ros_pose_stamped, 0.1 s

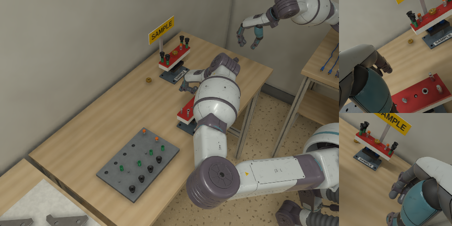R 690 -115 239, 0 0 -100, 99 15 0, 28, tips 21 34 153, 34 82 155, 9 82 154. L 678 259 178, 1 -1 -100, -98 -20 -1, 85, tips 21 13 152, 22 -129 153, 8 -54 94. Camera 92 997 1123, 47 -47 -75, -71 -71 0
right_pose: {position: {x: 0.6904, y: -0.1151, z: 0.2392}, orientation: {x: -0.653, y: -0.758, z: 0.001, w: 0.002}}
right_gripper: {position: 0.0282}
right_thumb: {thumb_x: 0.0210, thumb_y: 0.0338, thumb_z: 0.1530}
right_index: {index_x: 0.0341, index_y: 0.0825, index_z: 0.1549}
right_middle: {middle_x: 0.0093, middle_y: 0.0823, middle_z: 0.1545}
left_pose: {position: {x: 0.6782, y: 0.2585, z: 0.1785}, orientation: {x: 0.774, y: -0.633, z: 0.008, w: 0.001}}
left_gripper: {position: 0.0846}
left_thumb: {thumb_x: 0.0212, thumb_y: 0.0135, thumb_z: 0.1519}
left_index: {index_x: 0.0215, index_y: -0.1287, index_z: 0.1530}
left_middle: {middle_x: 0.0083, middle_y: -0.0544, middle_z: 0.0937}

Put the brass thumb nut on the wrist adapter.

right_pose: {position: {x: 0.6903, y: -0.1152, z: 0.2392}, orientation: {x: -0.653, y: -0.758, z: 0.001, w: 0.002}}
right_gripper: {position: 0.0287}
right_thumb: {thumb_x: 0.0211, thumb_y: 0.0338, thumb_z: 0.1530}
right_index: {index_x: 0.0340, index_y: 0.0825, index_z: 0.1549}
right_middle: {middle_x: 0.0093, middle_y: 0.0824, middle_z: 0.1544}
left_pose: {position: {x: 0.6803, y: 0.2586, z: 0.1926}, orientation: {x: 0.772, y: -0.635, z: 0.008, w: 0.001}}
left_gripper: {position: 0.0745}
left_thumb: {thumb_x: 0.0212, thumb_y: 0.0069, thumb_z: 0.1529}
left_index: {index_x: 0.0215, index_y: -0.1186, index_z: 0.1542}
left_middle: {middle_x: 0.0083, middle_y: -0.0542, middle_z: 0.0929}
